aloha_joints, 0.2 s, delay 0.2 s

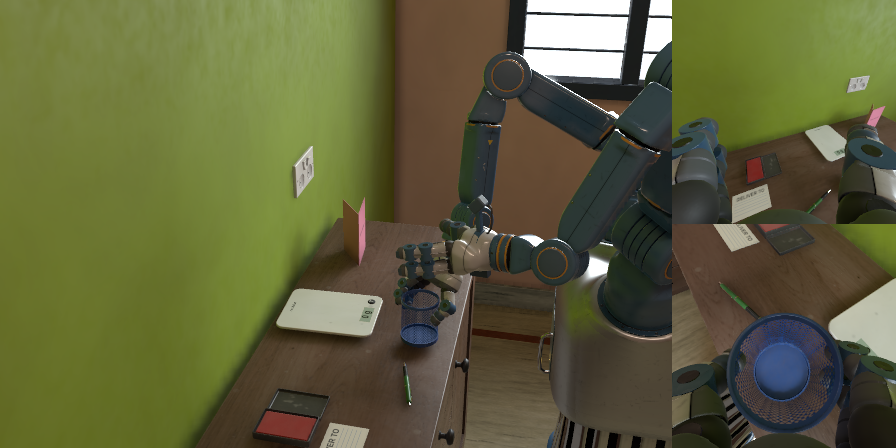R joints -8 55 -4 124 144 29 -107, 451 23 892, 39 57 -73, 83 -56 0, 72, tips 0 -48 116, 15 47 118, -16 47 118. L joints 42 -3 -4 146 105 61 -72, 395 301 1191, 94 -32 -14, -32 -95 2, 115, tips 0 72 116, 15 -71 117, -15 -71 117. Torso joints 241. Camera 227 1443 1790, 25 -86 -44, -96 -26 -3
[0.727, -0.059, -0.078, 2.550, 1.835, 1.073, -1.253, 1.00, 0.000, 0.072, 0.116, 0.015, -0.071, 0.117, -0.015, -0.071, 0.117, -0.146, 0.953, -0.067, 2.162, 2.511, 0.511, -1.867, 0.63, 0.000, -0.048, 0.116, 0.015, 0.047, 0.118, -0.016, 0.047, 0.118, 0.241]

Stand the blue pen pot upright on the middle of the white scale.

[0.727, -0.056, -0.078, 2.549, 1.835, 1.073, -1.255, 1.00, 0.000, 0.072, 0.116, 0.015, -0.071, 0.117, -0.015, -0.071, 0.117, -0.215, 0.872, -0.108, 2.057, 2.610, 0.392, -1.716, 0.50, 0.000, -0.040, 0.115, 0.015, 0.041, 0.118, -0.015, 0.040, 0.118, 0.241]
